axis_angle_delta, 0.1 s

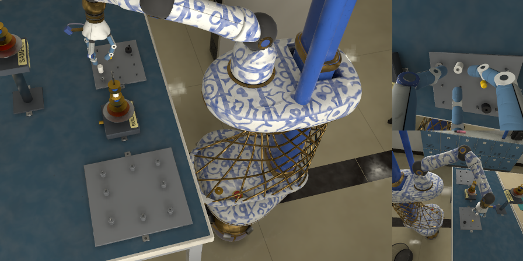R 544 -215 874, 9 17 -98, -47 -86 -19, 39, tips 0 -28 147, 24 13 146, -24 14 147. Base. Camera 519 946 2028, -16 -55 -82, -97 24 3

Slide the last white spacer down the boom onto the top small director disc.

position: 0.0 0.1 -0.2; rotation: -0.89 0.46 0.00 7.5; gripper: 4.0; thumb: 0.0 0.0 0.0; index: 0.0 0.0 0.0; middle: 0.0 0.0 0.0
base: 0.0 0.0 0.0
